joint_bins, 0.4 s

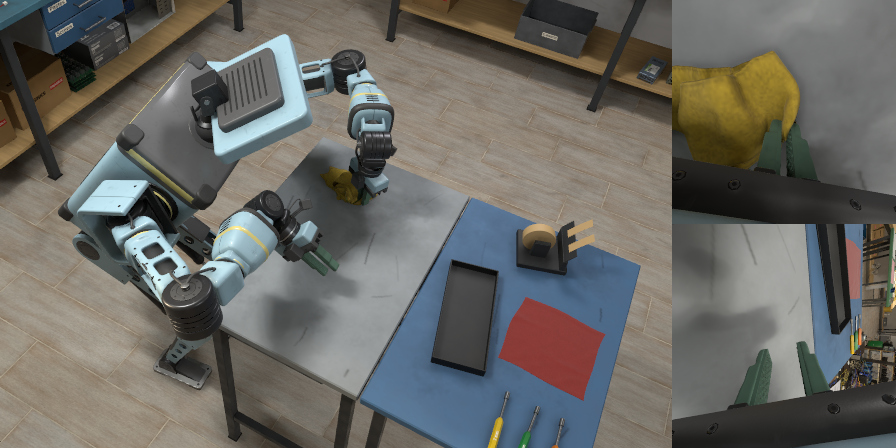R joints 147 41 -99 137 -127 88 9, 517 -141 898, 77 0 -64, 64 0 77, 30. L joints 140 34 -96 100 -77 94 -61, 516 159 840, -7 6 -100, 80 -59 -9, 8. Torso joints 244. Base. Camera 757 -1000 2061, -17 64 -75, 94 32 6

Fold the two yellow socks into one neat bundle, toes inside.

130 128 130 128 130 129 127 69 150 137 136 135 144 137 127 18 125 128 128 128
